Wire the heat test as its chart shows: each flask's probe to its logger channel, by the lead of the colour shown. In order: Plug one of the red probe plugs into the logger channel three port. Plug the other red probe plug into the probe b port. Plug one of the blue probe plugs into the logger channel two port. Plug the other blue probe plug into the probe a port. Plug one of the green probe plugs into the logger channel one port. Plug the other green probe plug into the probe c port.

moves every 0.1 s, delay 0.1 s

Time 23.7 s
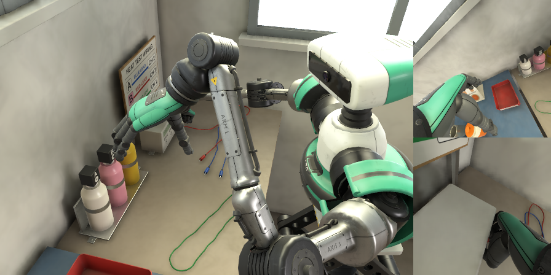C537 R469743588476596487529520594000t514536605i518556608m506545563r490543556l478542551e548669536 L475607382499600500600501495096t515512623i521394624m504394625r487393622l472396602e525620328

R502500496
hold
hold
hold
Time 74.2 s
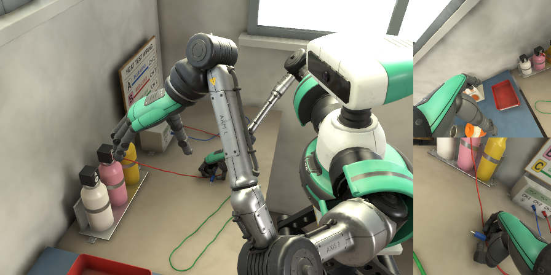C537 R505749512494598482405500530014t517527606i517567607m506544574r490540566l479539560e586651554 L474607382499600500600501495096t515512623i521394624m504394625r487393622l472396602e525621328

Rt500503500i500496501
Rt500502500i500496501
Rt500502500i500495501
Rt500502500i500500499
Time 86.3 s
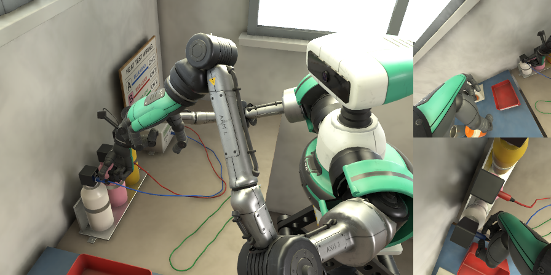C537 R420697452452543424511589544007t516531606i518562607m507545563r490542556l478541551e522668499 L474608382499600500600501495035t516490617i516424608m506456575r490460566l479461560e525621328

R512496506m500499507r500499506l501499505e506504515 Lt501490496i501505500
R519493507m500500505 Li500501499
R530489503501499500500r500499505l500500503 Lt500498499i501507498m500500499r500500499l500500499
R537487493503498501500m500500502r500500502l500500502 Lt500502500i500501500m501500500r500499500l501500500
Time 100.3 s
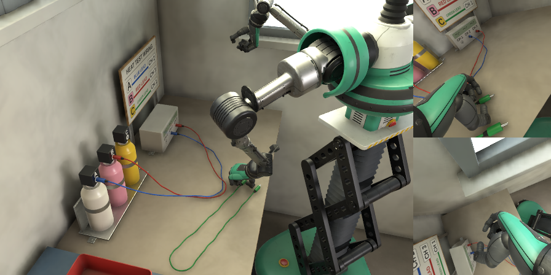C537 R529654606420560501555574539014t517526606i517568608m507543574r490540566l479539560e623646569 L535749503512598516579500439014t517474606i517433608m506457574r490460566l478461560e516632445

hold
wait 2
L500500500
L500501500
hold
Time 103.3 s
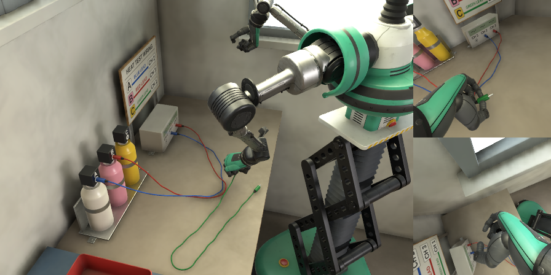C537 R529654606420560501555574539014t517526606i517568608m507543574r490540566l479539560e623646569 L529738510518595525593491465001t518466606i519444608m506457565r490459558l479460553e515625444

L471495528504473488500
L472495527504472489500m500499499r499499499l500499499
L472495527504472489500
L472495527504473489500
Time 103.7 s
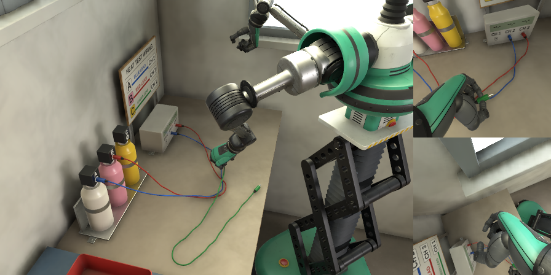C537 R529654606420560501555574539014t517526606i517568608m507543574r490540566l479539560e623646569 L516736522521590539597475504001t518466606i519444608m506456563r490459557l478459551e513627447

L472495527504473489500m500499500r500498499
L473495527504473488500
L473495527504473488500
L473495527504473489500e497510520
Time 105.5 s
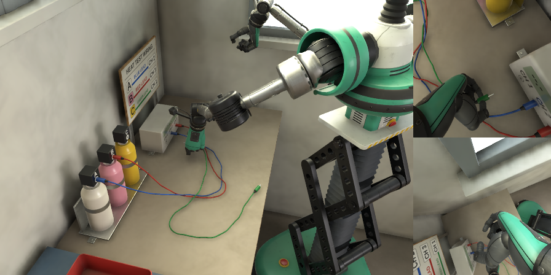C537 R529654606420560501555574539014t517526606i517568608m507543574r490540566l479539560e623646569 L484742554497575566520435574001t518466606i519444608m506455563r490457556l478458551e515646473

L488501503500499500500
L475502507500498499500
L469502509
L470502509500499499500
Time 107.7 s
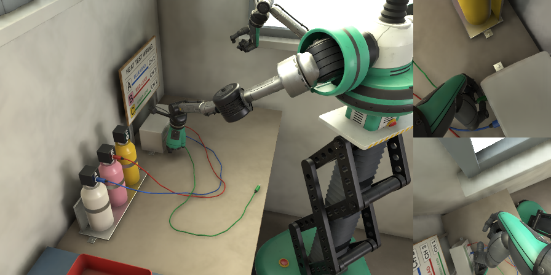C537 R529654606420560501555574539014t517526606i517568608m507543574r490540566l479539560e623646569 L464743559496575566518436574001t517465606i519444608m506455563r490457556l478458551e519650490

L495499501t501490495i502511494
L493499502t502484491i504516490r500500501
L492498503i504517489
L492498504t503483490i504518489
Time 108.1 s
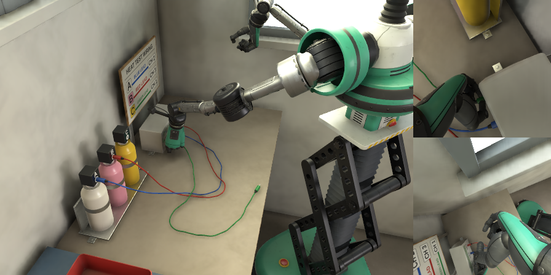C537 R529654606420560501555574539014t517526606i517568608m507543574r490540566l479539560e623646569 L463743559496575566518436574001t516465605i519444608m506455563r490457556l478458551e519650491

L491498504r500500499
L490497504
L490497505
L492497505
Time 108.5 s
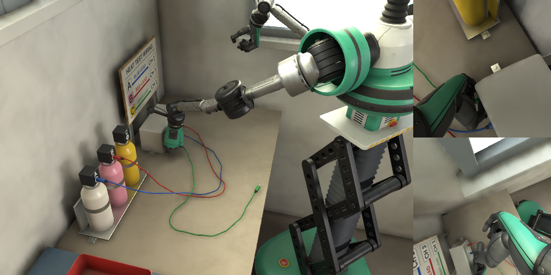C537 R529654606420560501555574539014t517526606i517568608m507543574r490540566l479539560e623646569 L462743560496575566518436575000t515464605i519443608m506455563r490457556l478458551e520650495

L494497504
L494497504
hold
hold
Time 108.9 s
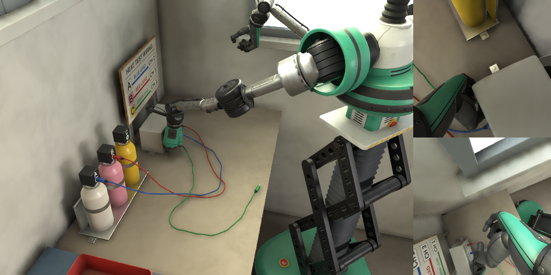C537 R529654606420560501555574539014t517526606i517568608m507543574r490540566l479539560e623646569 L461743560496576565517436575000t515464605i518443608m506455563r490457556l478458551e521650496

L497497502
L500498500
L502498499
L502498500
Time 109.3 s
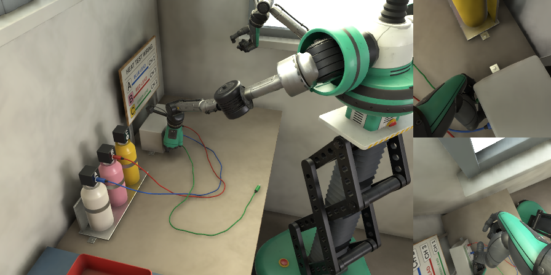C537 R529654606420560501555574539014t517526606i517568608m507543574r490540566l479539560e623646569 L461743560496575566518436574000t516464605i518443608m506455563r490457556l478458551e520650494

L502498500
hold
hold
L501498501t502487493i503514491
L500498501t501495498i501505498
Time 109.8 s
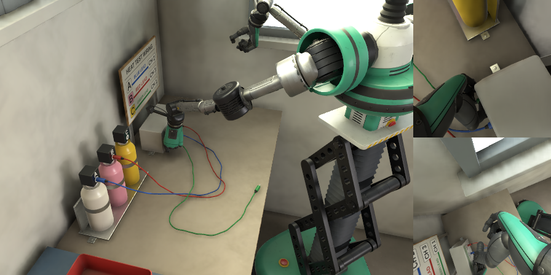C537 R528654606420560501555574539014t517526606i517568608m507543574r490540566l479539560e623646569 L462743560496575566518436574000t516464605i518444608m506455563r490457556l478458551e519650493

Lt500501500i500500501
L499498500t500501500i500499500
Lt500502500i500499499
L501499499t500503500i500499499
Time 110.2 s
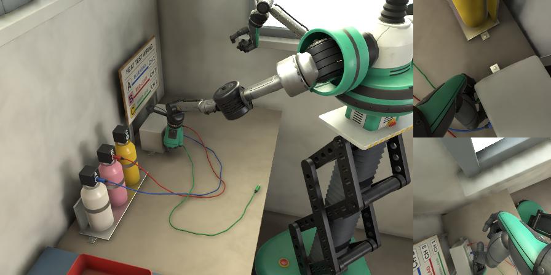C537 R529654606420560501555574539014t517526606i517568608m507543574r490540566l479539560e623646569 L461742560496575566518435574003t516466606i518441610m506455563r490457556l478458551e519649493

L502498498t500506500i499494499m500501502r500501501l500501501
L504496496t501508500i499491498m500501505r500501502
L508493491t501505501m500502507r500502506l500501504
L513489486i500497500m500501507r500501504l501501504e489490468
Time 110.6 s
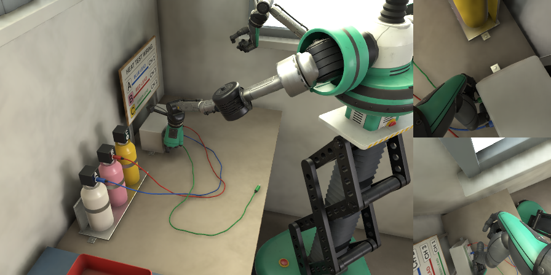C537 R529654606420560501555574539014t517526606i517568608m507543574r490540566l479539560e623646569 L462741559496575566518435574011t516472606i517435608m506456565r490458557l478459551e519649490

L521484478500503501500m500500506r500503504l501501506e486483456
L530482471499508503500r500502503
L536487468497516506500r500501503l500501504
L539494470496523509500m500500501l500500502
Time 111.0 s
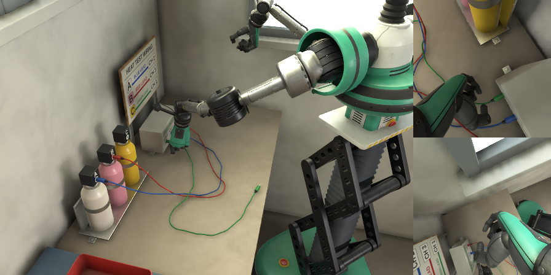C537 R528654606420560501555574539014t517526606i517568608m507543574r490540566l479539560e623646569 L471735550497575566523437574015t517474607i517432608m506457573r490461562l479461557e513643472

L540499471496527510500r500500502
L540500472496528511500r500499502
R500500500 L539500472496527511500
L539499473496527511500
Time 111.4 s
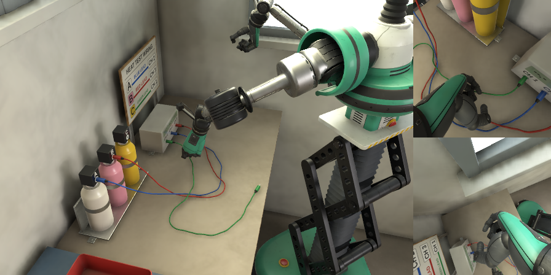C537 R529654606420560501555574539014t517526606i517568608m507543574r490540566l479539560e623646569 L488734537509580560558447562015t517474607i517432608m506457574r490461565l478461559e512633457

L539499473496527511500
L539500473496527511500
L539500473496527511500
L539500473496527511500
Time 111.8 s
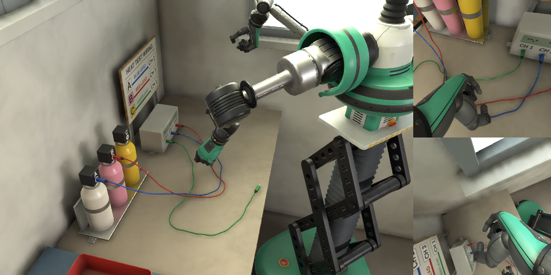C537 R529654606420560501555574539014t517526606i517568608m507543574r490540566l479539560e623646569 L506734525518585549585462535014t517474607i517432608m506457574r490460566l478461559e513626449

L539500473496527511500
L540499473496527511500
L540499473496527511500
L540500474496527511500
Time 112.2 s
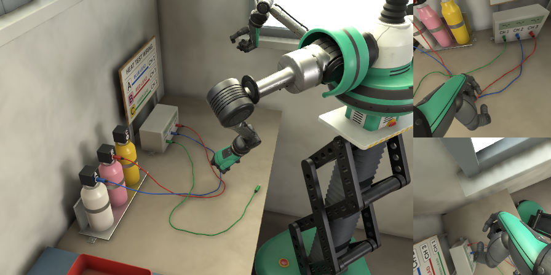C537 R529654606420560501555574539014t517526606i517568608m507543574r490540566l479539560e623646569 L523734512521591536598478499014t517474607i517432608m506457574r490460566l478461559e514622444

L540500474496527511500
L540502474496527511500
L534510478496525510500
L527519483497521509500
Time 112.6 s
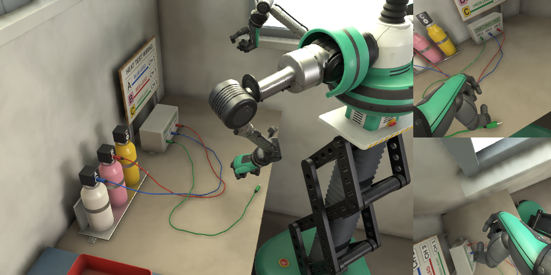C537 R529654606420560501555574539014t517526606i517568608m507543574r490540566l479539560e623646569 L540734500517596523592493461014t517474607i517432608m506457574r490460566l478461559e515622442

L516523490498515506500
L506521496499509503500
L501513500
hold
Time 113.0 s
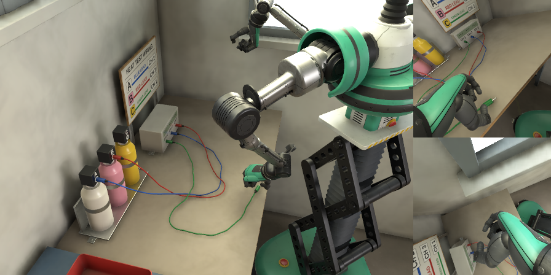C537 R529654606420560501555574539014t517526606i517568608m507543574r490540566l479539560e623646569 L547742494512598516580500440014t517474607i517432608m506457574r490460566l478461559e518630442

hold
hold
hold
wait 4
L500501499499497500500
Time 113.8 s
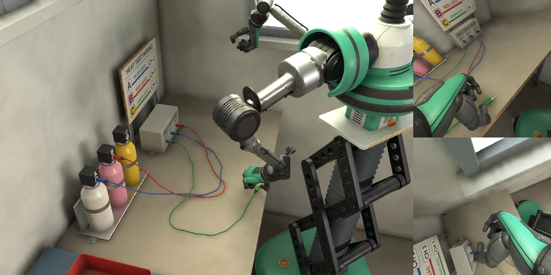C537 R529654606420560501555574539014t517526606i517568608m507543574r490540566l479539560e623646569 L547744494512598516580500440014t517474607i517432608m506457574r490460566l478461559e518631442

L501503498499494500500
L501505498500493501500
L501507498500493501500
L501509499500495500500
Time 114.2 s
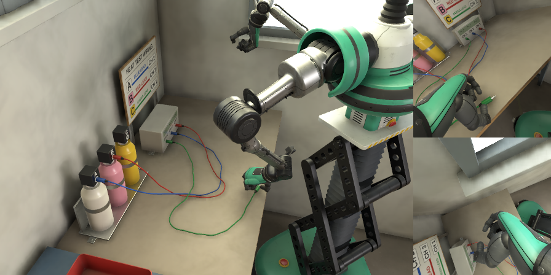C537 R529654606420560501555574539014t517526606i517568608m507543574r490540566l479539560e623646569 L547745494511598517584500446014t517474607i517432608m506457574r490460566l478461559e519633442

L501511499
L501510499500499500500
L501508500
L500504500
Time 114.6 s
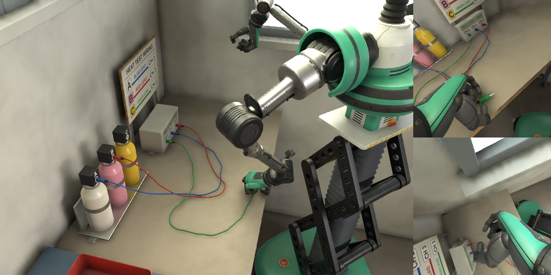C537 R529654606420560501555574539014t517526606i517568608m507543574r490540566l479539560e623646569 L548749494510598517587500450014t517474607i517432608m506457574r490460566l478461559e520637442

hold
hold
Lt500497500i500503500
L500500501t500495500i500505500
Li500505500
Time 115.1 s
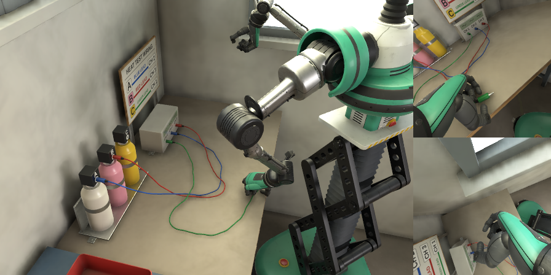C537 R529654606420560501555574539014t517526606i517568608m507543574r490540566l479539560e623646569 L548750494510598517587500450014t517473606i517433608m506457574r490460566l478461559e520638442

Li500505500
Li501505500
Lt500499500i501505500
Lt500498500i501506500
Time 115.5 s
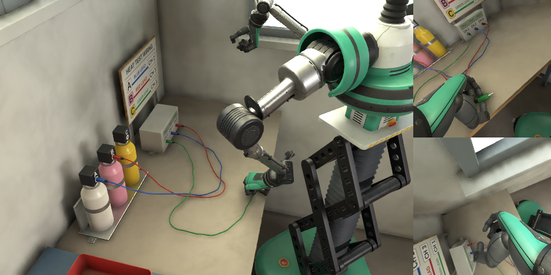C537 R529654606420560501555574539014t517526606i517568608m507543574r490540566l479539560e623646569 L548750494510598517587500450006t517469606i518439608m506457574r490460566l478461559e520638443

Lt500497500i500505500
Lt500499500i500501499
Lt501497498i501503497m500500499r500500499
Lt501494496i501507495m500500497r500500497l501500497
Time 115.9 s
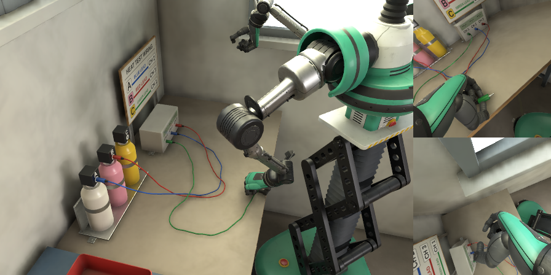C537 R529654606420560501555574539014t517526606i517568608m507543574r490540566l479539560e623646569 L548750494510598517587500450003t517468607i518443609m506457574r490460566l478461559e520638443

Lt501492496i502509495
L501499500m500500497r500500497
L501491500500498500500t501492497i502509496m500500497r500500497l501500498
L499481500500496500500m500500497l500500498
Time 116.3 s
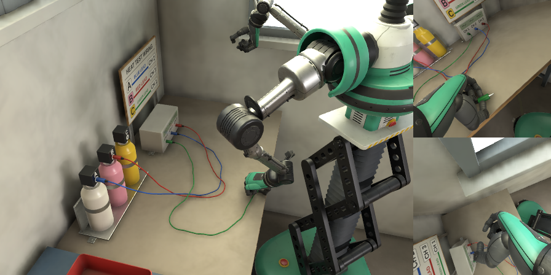C537 R529654606420560501555574539014t517526606i517568608m507543574r490540566l479539560e623646569 L548750494510598517587500450001t518466606i520444607m506456571r490460563l479461557e520638442

L492470500500491500500t501492496m500500497r500500497l500500498
L483463501500486499500m500500497r500500497l500500498
L469464502501480499500
L457467502501476499500m500500497r500499498l500499498
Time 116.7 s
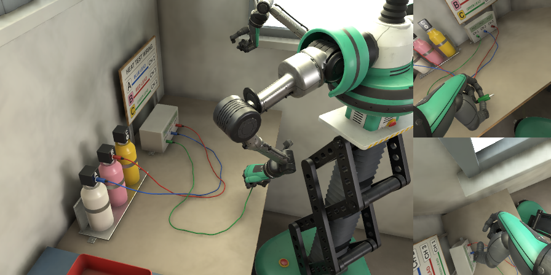C537 R529654606420560501555574539014t517526606i517568608m507543574r490540566l479539560e623646569 L544738494508598518592499462001t518466606i520444608m506456567r490460559l479460554e518630441

L452469503501474498500
L452470503501473498500
L452470503501473499500m500499498r499499499l500499499
L452470503501473499500
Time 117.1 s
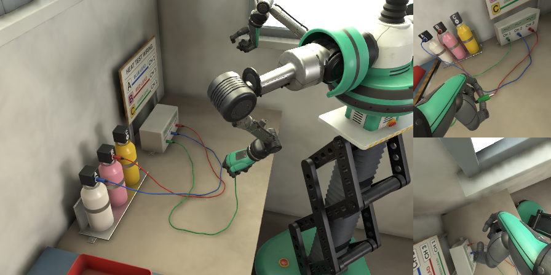C537 R528654606420560501555574539014t517526606i517568608m507543574r490540566l479539560e623646569 L524725496503598522600497499001t518466606i520444608m507456564r491459558l479459552e514614442

L452471503501473498500
L451472503500473498500r500499499l500499499
L451475503500472498500
L452478503500472498500
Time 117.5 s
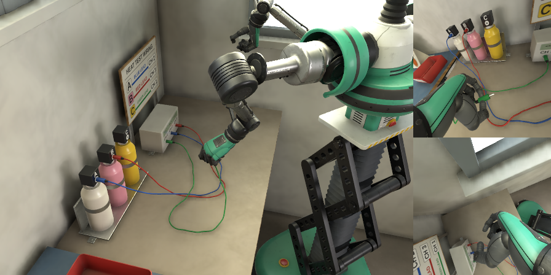C537 R529654606420560501555574539014t517526606i517568608m507543574r490540566l479539560e623646569 L503713497496597523592495538001t518466606i520444608m506455563r490458557l478458551e515602442

L453482503501472498500
L454485503501472498500
L454486504500472499500
L454486504500473499500
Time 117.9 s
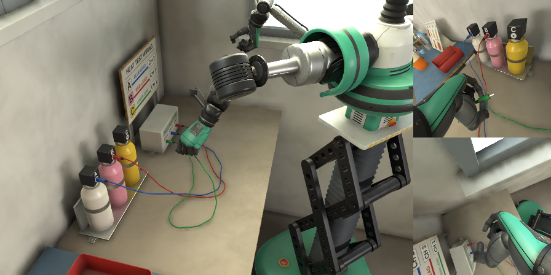C537 R529654606420560501555574539014t517526606i517568608m507543574r490540566l479539560e623646569 L481705499489597521568492573001t518466606i520444608m507455563r490458556l478458551e514604442

L457487503501475498500
L463489503501478498500
L473492503500483499500
L482494501500488500500
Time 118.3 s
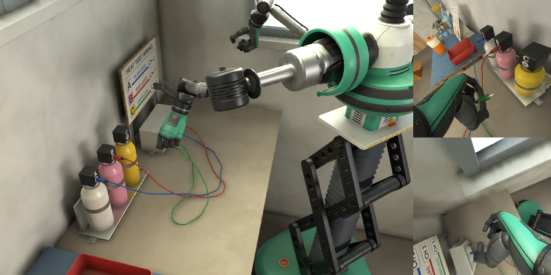C537 R528654606420560501555574539014t517526606i517568608m507543574r490540566l479539560e623646569 L462699500485598516536490593001t518466606i520444608m507455563r490458556l478458551e512614447

L491497501
L497499500
hold
hold
